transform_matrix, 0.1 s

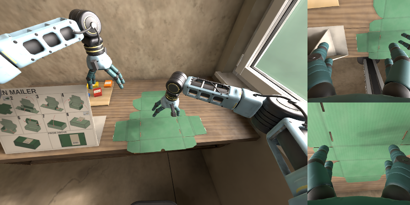R 537 -76 79, 18 9 -98, -9 99 8, 112, tips 19 -66 131, 19 66 131, -19 66 131, -19 -66 131. L 551 195 256, 0 0 -100, 0 -100 0, 112, tips 19 66 131, 19 -66 131, -19 -66 131, -19 66 131. Base. Head -1 45. Camera 136 -1 551, 71 -2 -71, -2 -100 0
right matrix: -0.980 -0.093 0.178 0.537 -0.077 0.993 0.095 -0.076 -0.186 0.079 -0.979 0.079; gripper: 0.112; thumb: 0.019 -0.066 0.131; index: 0.019 0.066 0.131; middle: -0.019 0.066 0.131; ring: -0.019 -0.066 0.131
left matrix: 1.000 0.000 -0.002 0.551 0.000 -1.000 0.000 0.195 -0.002 0.000 -1.000 0.256; gripper: 0.112; thumb: 0.019 0.066 0.131; index: 0.019 -0.066 0.131; middle: -0.019 -0.066 0.131; ring: -0.019 0.066 0.131
base: 0.000 0.000 0.000
head: -0.021 0.782

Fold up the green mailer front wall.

right matrix: -0.997 -0.068 0.029 0.522 -0.068 0.998 0.018 -0.108 -0.031 0.016 -0.999 0.082
left matrix: 1.000 0.000 -0.001 0.551 0.000 -1.000 0.000 0.195 -0.001 0.000 -1.000 0.256
